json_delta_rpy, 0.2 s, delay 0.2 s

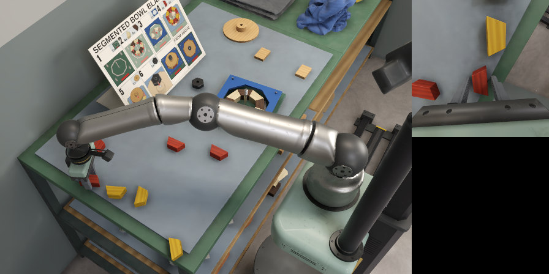R 669 354 34, 0 0 -100, -47 88 0, 44. Camera -18 739 1162, 34 -50 -80, -84 -55 -1

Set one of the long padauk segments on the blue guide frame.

{"arm": {"position": {"x": 0.1, "y": -0.1, "z": -0.4}, "grip": 0.16}}
